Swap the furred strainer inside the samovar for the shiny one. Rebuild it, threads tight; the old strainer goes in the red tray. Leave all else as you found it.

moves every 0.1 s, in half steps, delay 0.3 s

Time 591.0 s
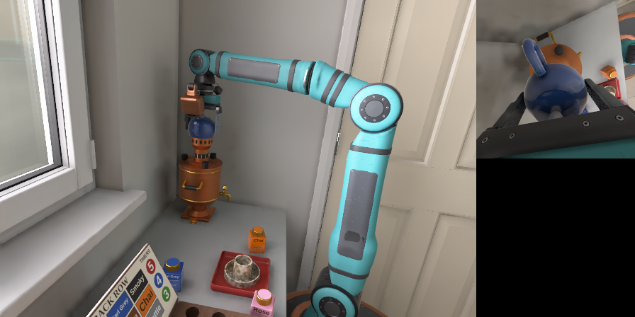C517 R472555498500600500595500468104

R502496499
R502474499
R502448499
R502418499
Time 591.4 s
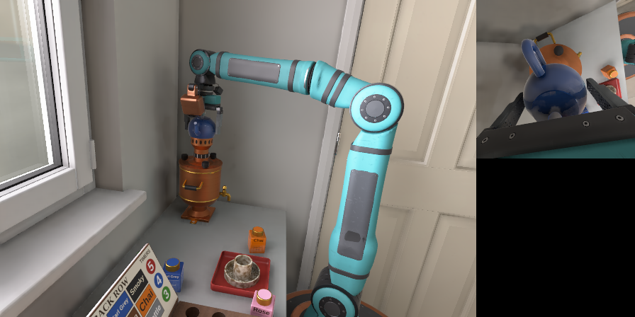C517 R472555498500600500594500467110

R505398496
R519404489
R543422477
R571446460
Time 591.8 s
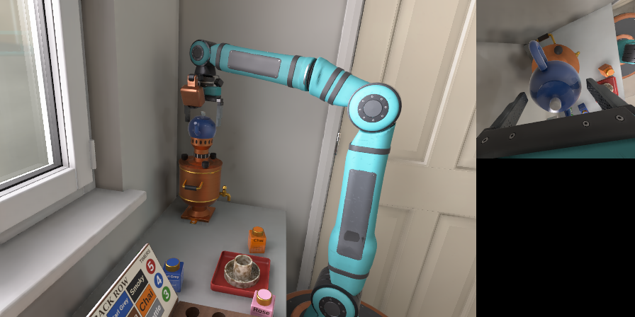C517 R472543498500600500594500467110

R592462449
R604476440
R608486439
R599492444
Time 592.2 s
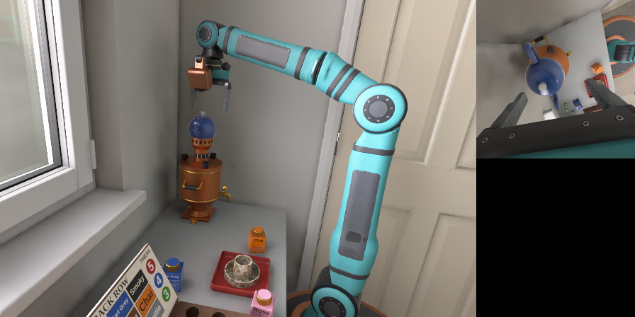C517 R482532493500600500594500467110

R585496453
R555498470
hold
R509498495
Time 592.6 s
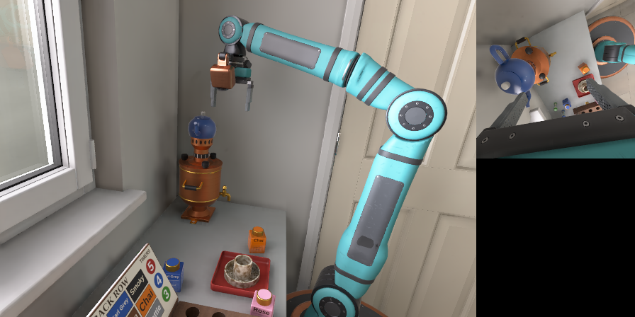C517 R499531483500600500594500467110

hold
hold
hold
hold
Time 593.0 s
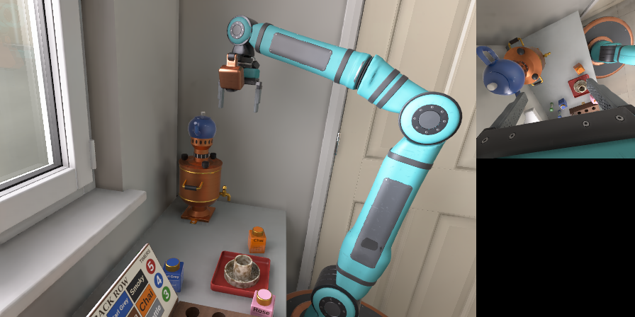C517 R502531481500600500594500467110

hold
hold
hold
hold
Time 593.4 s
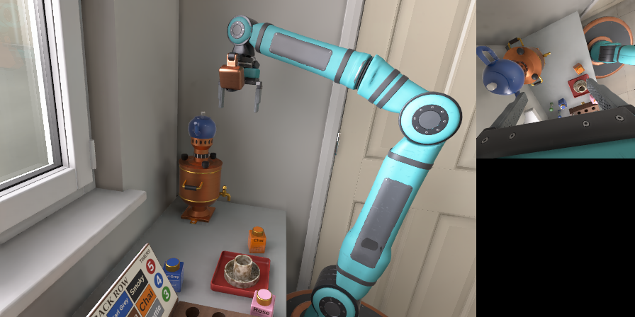C517 R502531481500600500594500467110

hold
hold
hold
hold
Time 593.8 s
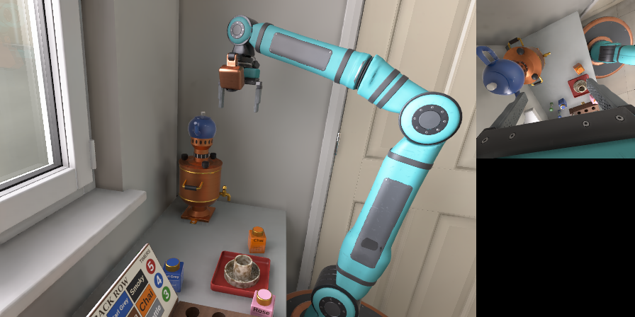C517 R502531481500600500594500467110

done
